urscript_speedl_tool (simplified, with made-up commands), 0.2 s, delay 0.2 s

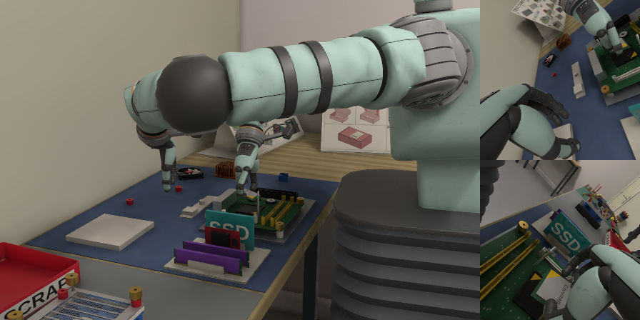R 16 389 1081, 3 100 -4, -39 -2 -92, 23, tips 14 15 91, 13 64 91, 5 38 53. L -141 319 962, 0 100 0, 6 0 -100, 28, tips 13 -19 105, 20 -60 106, 6 -59 105. Base. Camera 449, 0 27 96, 100 0 0

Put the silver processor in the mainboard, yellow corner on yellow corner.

right: speedl(in_tool([0.001, 0.001, 0.008, 0.00, 0.00, 0.00]), a=5)
right: rq_move(229)
right: set_thumb([0.000, 0.000, 0.000])
right: set_index([0.000, 0.000, 0.000])
right: set_middle([0.000, 0.000, 0.000])
left: speedl(in_tool([0.000, 0.000, 0.000, 0.00, 0.00, 0.00]), a=5)
left: rq_move(166)
left: set_thumb([0.000, 0.000, 0.000])
left: set_index([0.000, 0.000, 0.000])
left: set_middle([0.000, 0.000, 0.000])
set_base([0.000, 0.000, 0.00])
